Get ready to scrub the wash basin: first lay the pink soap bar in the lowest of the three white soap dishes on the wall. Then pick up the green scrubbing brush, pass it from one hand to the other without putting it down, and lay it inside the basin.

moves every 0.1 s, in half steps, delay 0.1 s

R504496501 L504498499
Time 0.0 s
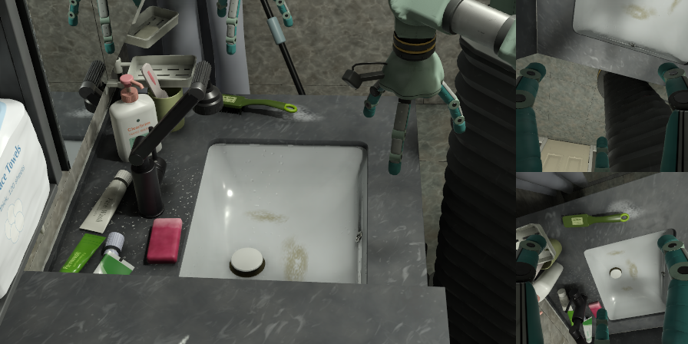C540 R482711611500600500563500422142t500418647i571541647m429541647e523640667 L545700507500600500437500578142t500582647i571459647m429459647e600646462

R504502501 L504504499
R504516501e497516495 L504518499e497520503
R504536499e497536495 L504536501e497540503
R504554499e497554495 L504556501e497558503
R502562499e497562495 L502562501e496566501
R502558501e497558495 L502560499e496562501
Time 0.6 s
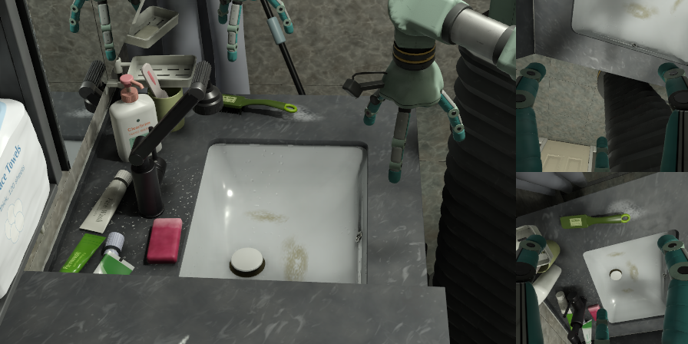C540 R482718611500600500563500422142t500418647i571541647m429541647e523648667 L545707507500600500437500578142t500582647i571459647m429459647e600654462

R502548501e497552497 L502550499e497556503
R504530501e499540496 L504532499e499540502
hold
hold
hold
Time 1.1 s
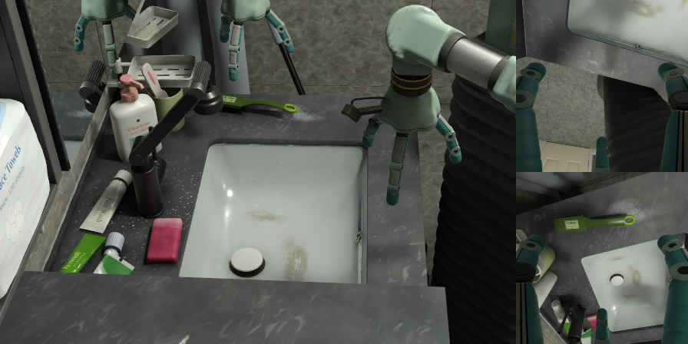C540 R482726611500600500563500422142t500418647i571541647m429541647e523656667 L545716506500600500437500578142t500582647i571459647m429459647e600661462

hold
hold
hold
R520512513501500504500t500505500i496498500m504498500
R537526523500502506500
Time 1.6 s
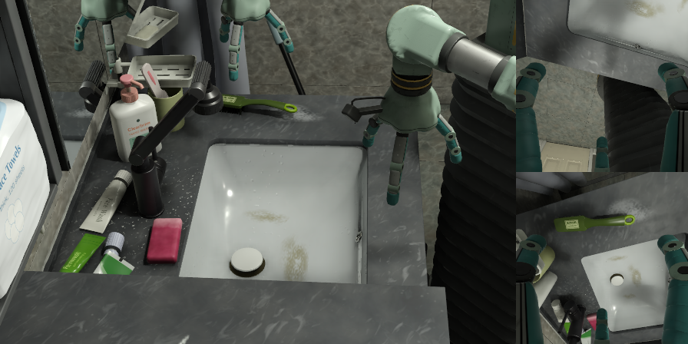C540 R482727611500600500563500422142t500419647i570540647m430540647e524656667 L545715506500600500437500578142t500582647i571459647m429459647e600661462

R546534527500502508500t500504500i496498500m504498500
R542530524500502508500i498499501m502499501
R536526519500502508500t500510502i487492503m513492503e515562531
R534524518500502506500t500501501i497498501m503498501e517568533
R533524516500502506500t500509502i486492502m514492502e518562530
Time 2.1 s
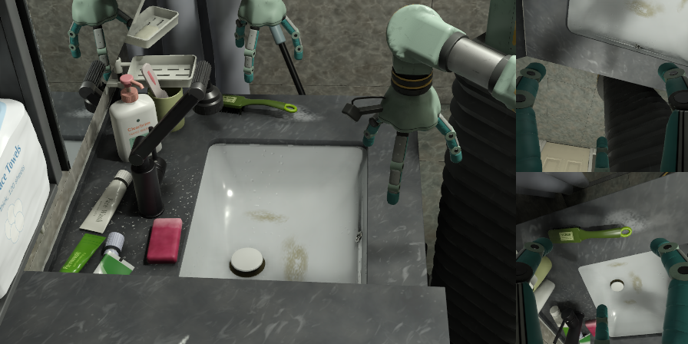C540 R489733616494600500562503421123t500429648i559534649m441534649e528669677 L545715507500600500437500578142t500582647i571459647m429459647e600661462

R533524514500502506500t500496499i505503498m495503498
R539532514503502510500t500497498i506504497m494504497
R559554513502504516500i509505497m491505497
R578578498502506522500
R576586459499506527500
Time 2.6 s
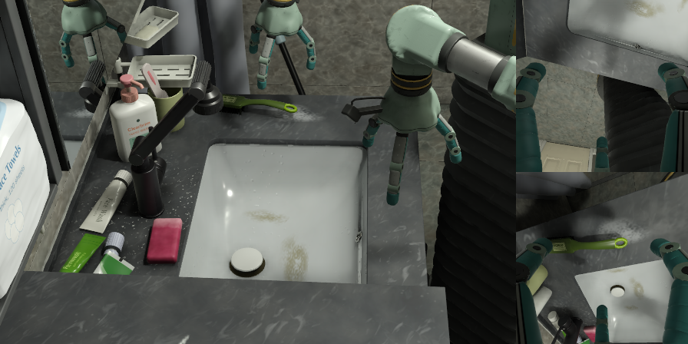C540 R498742618485599501559510420133t500425647i564537647m436537647e533668681 L545715506500600500437500578142t500582647i571459647m429459647e600661462

R555578419497506528500e456672468
R522558387496506524500e436726430
R495538373497506519500e429710397
R485518380498504515500e428628385
R482506395499502513500e432550392
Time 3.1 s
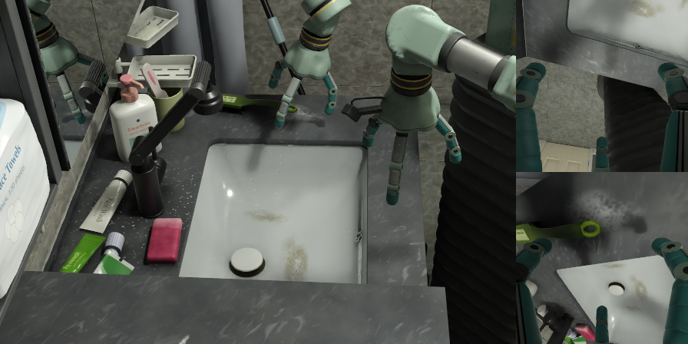C540 R502755598470596500554516418133t500425646i565537646m435537646e522702668 L545716507500600500437500578142t500582647i571459647m429459647e600661463

R481502412501502510500e439500409
R474502412501502510500e438476407 L506496500
R464506396499504511500e437476388
R454508380499504511500e438478376
R442510368499504511500e446486365
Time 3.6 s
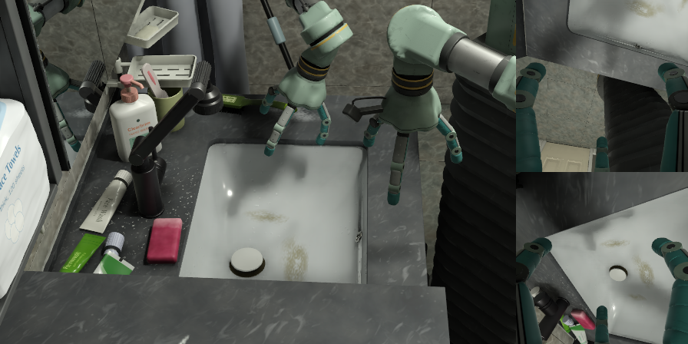C540 R496756577463593500551520416133t500425646i565537646m435537646e509700646 L545715507500600500437500578142t500582647i571459647m429459647e600661462

R436510368499502511500e458494366
R433510371499502511500e468496372
R428510376498504509500e476488378
R423514382498504509500e482478377
R417514383498504507500e488470377
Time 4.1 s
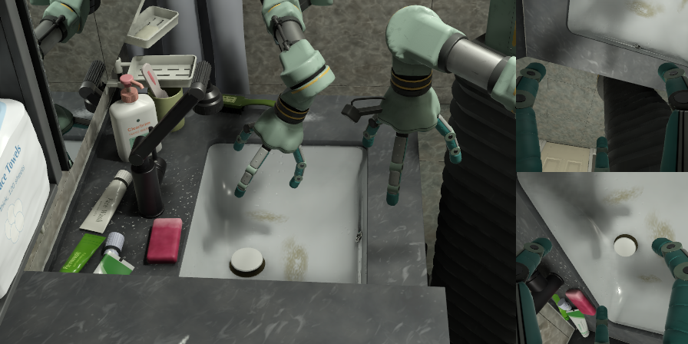C540 R481759551458591501547523415133t500425646i565537646m435537646e502697620 L545716506500600500437500578142t500582647i571459647m429459647e600661463

R412514387498504507500e495468373
R409514392496504507500e503478379
R407512399e512494381
R417512412497502505500
R432508431497502505500
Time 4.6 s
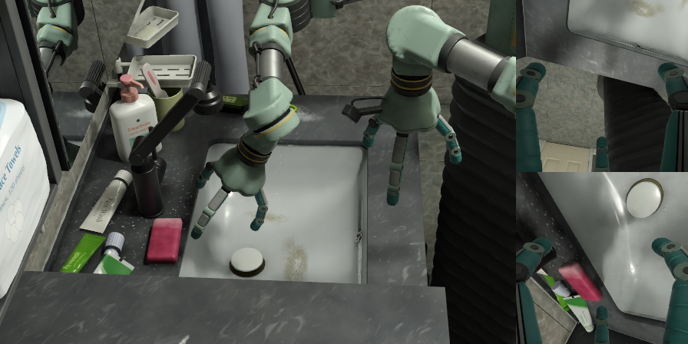C540 R462763529454589501544524414133t500425646i565537646m435537646e503693596 L545716506500600500437500578142t500582647i571459647m429459647e600661463

R457508456
R480504478
hold
R502498499
hold
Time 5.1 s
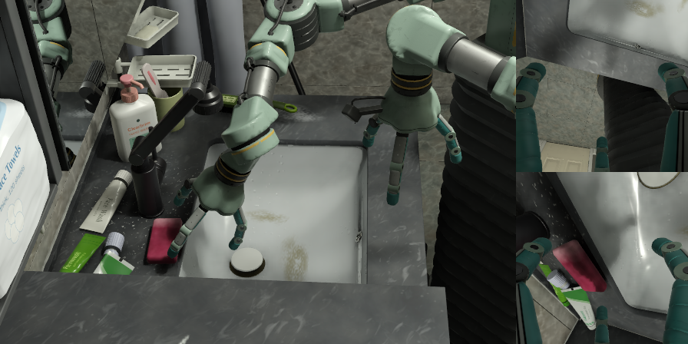C540 R456764523453588500543524413133t500425646i565537646m435537646e505695588 L545715507500600500437500578142t500582647i571459647m429459647e600661463

hold
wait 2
R504494501
hold
R506494500
R504494501
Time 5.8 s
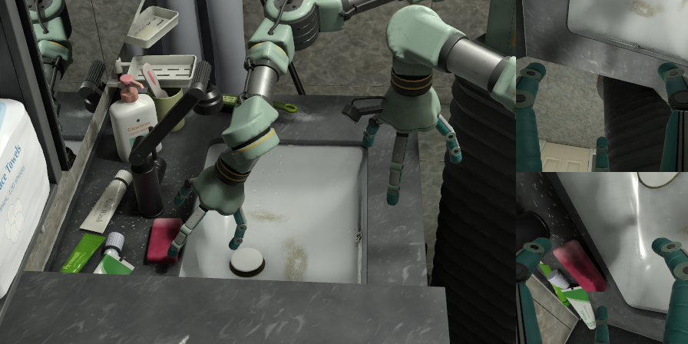C540 R456764523453588500543524413133t500425646i565537646m435537646e505695589 L545715506500600500437500578142t500582647i571459647m429459647e600661463

hold
hold
hold
R486504502
R469512502
R459526501
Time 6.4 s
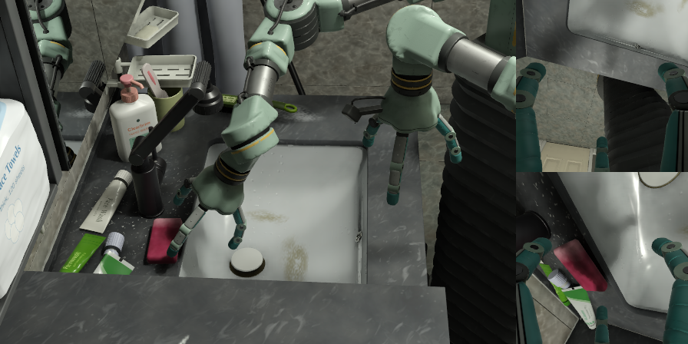C540 R454764523453588500543524413133t500425646i565537646m435537646e505696588 L545715506500600500437500578142t500582647i571459647m429459647e600661463

R465534501500498500500
R480538501
R492534502
R501522502
hold
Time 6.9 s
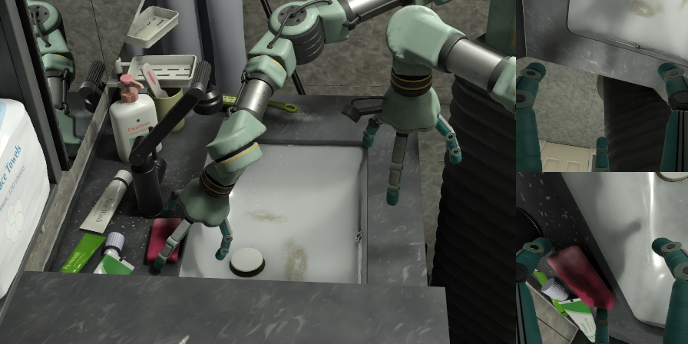C540 R449772523453588500544524413133t500425646i565537646m435537646e507701585 L545716506500600500437500578142t500582647i571459647m429459647e600661463

hold
Rt500505500i496498500m504498500
Rt500513500i489494500m511494500
Ri489494500m511494500
Rt500508500i490494500m506497500
Rt500497501i499499501m503497501
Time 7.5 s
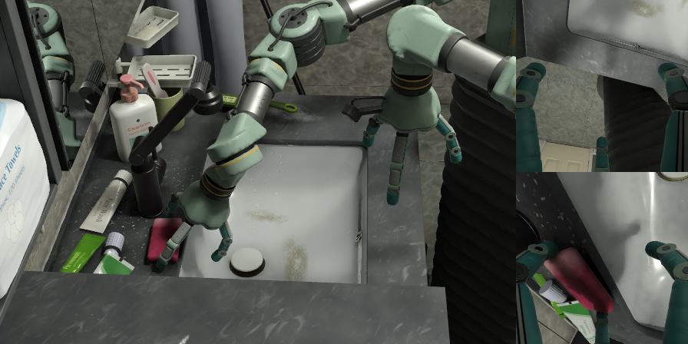C540 R449772523453588500544524413115t500434646i555532646m442535646e507701585 L545715506500600500437500578142t500582647i571459647m429459647e600661463

Rt500500502i497498502m507493502
Rt500505502i493496501m512490502
Rt500508502m510492502
Rt500514500i490494499m512491500
Rt500515500i492496499m513490500
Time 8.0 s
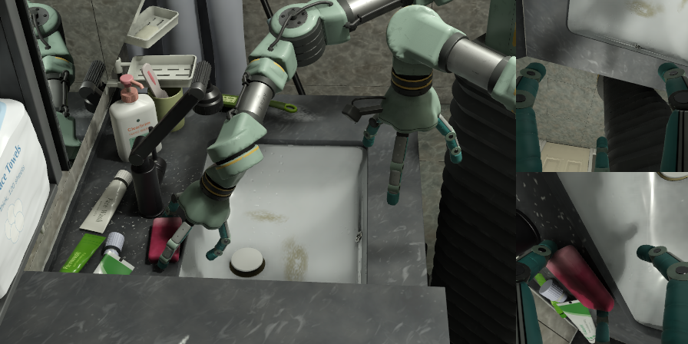C540 R449772523453588500544523413108t500432648i547527648m445533647e507701585 L545715506500600500437500578142t500582647i571459647m429459647e600661463

Rt500513500m513488500
Rt500511500m513486500
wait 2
Rt500509501i503501500m509487501
R509488502t500506501i507503500m505490501
R517470502t500504501i508504500m504492501
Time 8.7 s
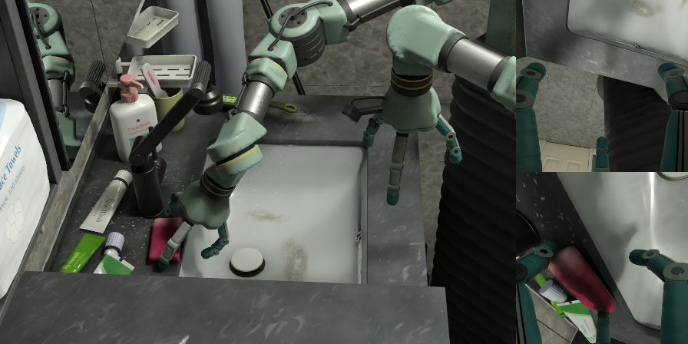C540 R449772523453588500544523413103t500434646i540524647m445534646e507701585 L545715506500600500437500578142t500582647i571459647m429459647e600661463

R533448514498508501500i507504500m504493501
R553432536494516500500t500508501i500501500m507490501
R573432563489528499500t500512501i494497500m512487501
R585442585485536498500t501513501i492496500m513487501
R589450601483544498500t501512501m513486501
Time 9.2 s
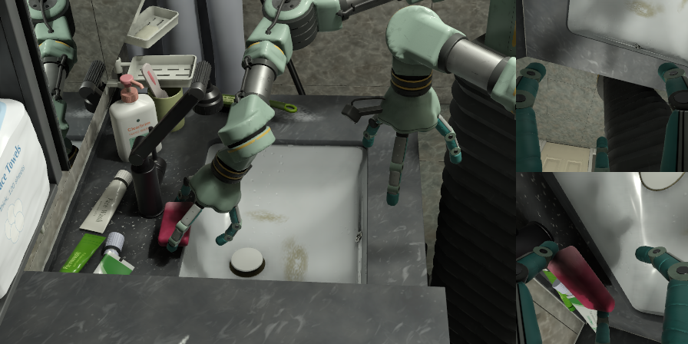C540 R458763529453588501536520409106t500433647i544526647m445534646e502694598 L545715506500600500437500578142t500582647i571459647m429459647e600661463

R586456607481546499500
R580454613481548499500t501511501m511485500
R571454620481548499500
R558450625484548500500t501510501i502501500m508486500
R545450631485546500500t501508501i504502501m506489501
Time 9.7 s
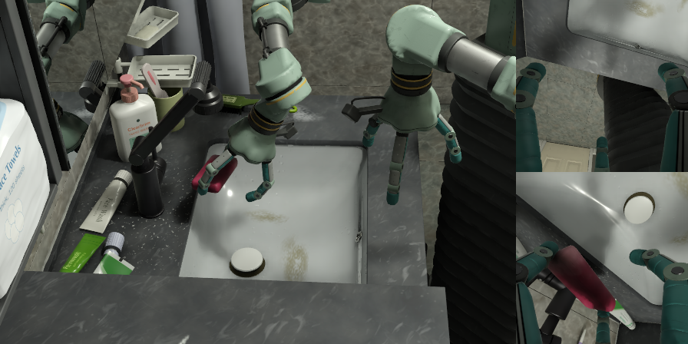C540 R474754552455589504505506400102t500433647i540524647m446534646e501690622 L545715507500600500437500578142t500582647i571459647m429459647e600661463

R527448632486544502500t501506500i506503500m504491500
R506450633486546502500t501505501i507503500m504492501e526474615
R486450628484546502500t501508501i502501500m506490501
R470452622484548500500t501512501i496498500m511488501
R458454615482548501500t501513501i493496500m512487501
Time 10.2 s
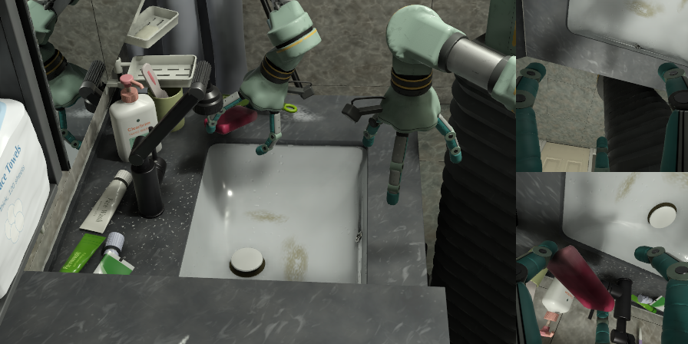C540 R477745576455589508476496403108t500432646i547527647m444533646e505686641 L545716507500600500437500578142t500582647i571459647m429459647e600661463

R448458609482546501500t501512501
R441460605482546503500t501512501m512486501
R438462601482546503500t501512501m511485501
R435462598482546503500t501511501i501501500m509486501
R435464592482544501500t501509501i503502500m507488501
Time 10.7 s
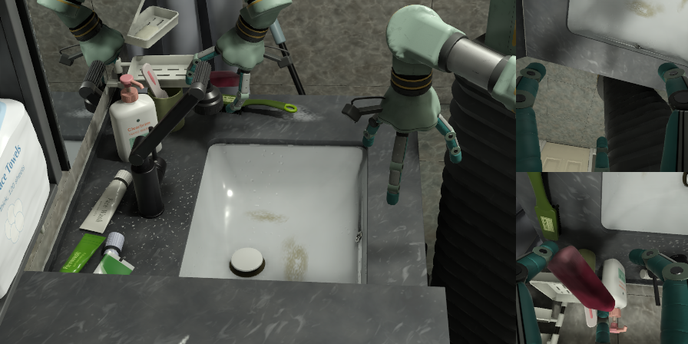C540 R465737601458590510443483420102t500433646i540523647m445534647e515683662 L545715507500600500437500578142t500582647i571459647m429459647e600661462

R441468580484538502500t501507501i505503500m506490501
R452474562486530502500t501506501i506504500m505492501
R470482543492520502500t501507501i504502500m506491501
R485486521t501511501i498499500m510488501
Rt501513501i495497499m512487500
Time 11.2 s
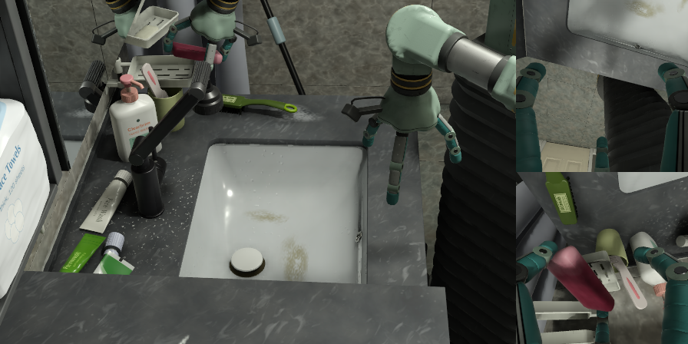C540 R454732615460591510426475437108t500432646i546527647m444533647e518683666 L545715507500600500437500578142t500582647i571459647m429459647e600661462

Rt501513501
Rt501512501i497498500m512486500
R504496501t501512501
R501496502500500500500t501511501m509486500
R484498502499498498500t501510501i502501500m508487500
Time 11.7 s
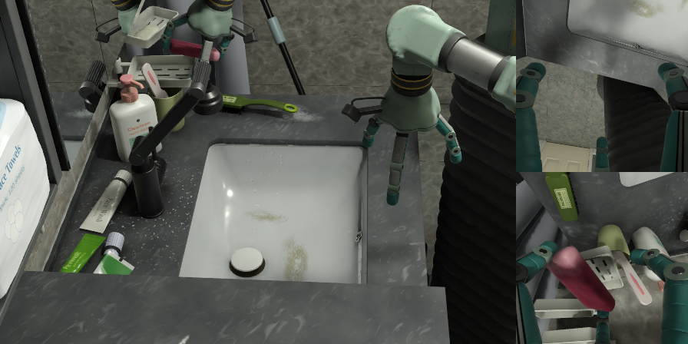C540 R453731615460591511426475437103t500433646i541524647m445533646e518683666 L545715506500600500437500578142t500582647i571459647m429459647e600661462

R466498503499496496500t501508501i504502500m506489501
R445500502498494494500t501507501i506503500m505491501
R433500503498494494500t501506501i506503500m505493501e470496458
R428506502499494490500t501508501i501501500m508490501
R433510503502494485500t501512501i495498500m512488501
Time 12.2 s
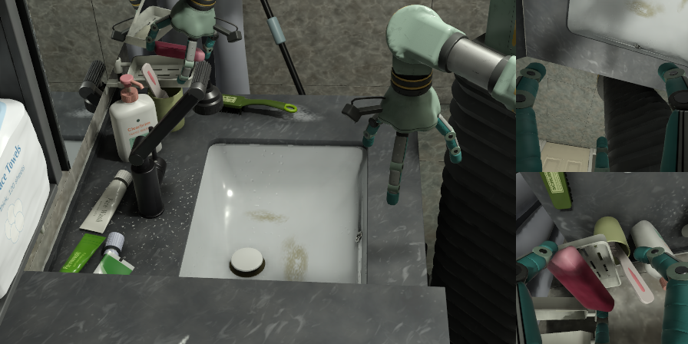C540 R443732616464593508427478435108t500432646i547527647m444533646e514682661 L545715507500600500437500578142t500582647i571459647m429459647e600661462

R451518503505496478500t501513501i494497500m513487501
R471524501506498476500t501512501i495497500
R489524499505498478500t501512501m512486500
R498522499504500482500
R502520499504500484500t501511501m510485500
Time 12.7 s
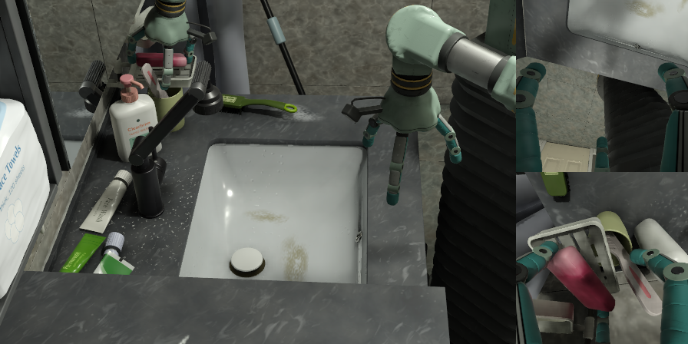C540 R436738616479597510426491433103t500433646i541524647m446534646e508683649 L545715506500600500437500578142t500582647i571459647m429459647e600661462

R502520501505500486500t501510501i502501500m507487501
Rt501508501i505503500m506490501
R504504499t501507501i507504500m505492501
Rt501506501m505493501
Rt501510501i500499500m508489501
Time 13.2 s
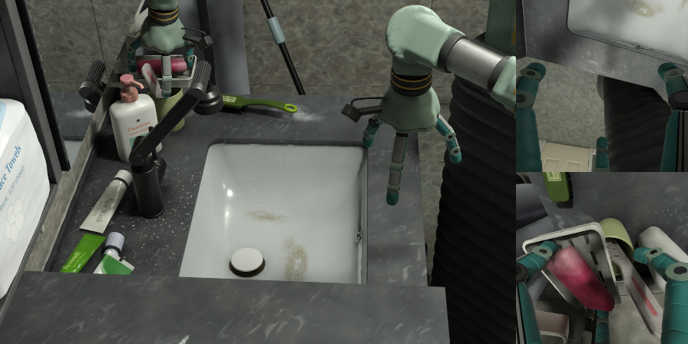C540 R436741616485598512426497433108t500432646i546527647m444534647e506683645 L545715506500600500437500578142t500582647i571459647m429459647e600661462

Rt501513501i495497500m512487500
Rt501513501i494496500
Rt500506501i498499500m506493501
Rt500499500i504502500m499500500
R504496501t500498500i506504500m498500500
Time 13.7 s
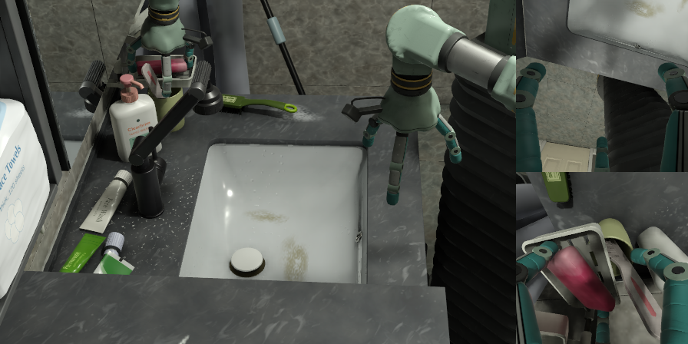C540 R436741616485598512426497433105t500432646i543524647m445534647e506683645 L545715506500600500437500578142t500582647i571459647m429459647e600661462

Rt500497500i506504500m497501500
Rt500496500i506503500m496501500
Rt500496500i513507500m494503500
Rt500499500m497501500
Rt500502500i508505499m500499500
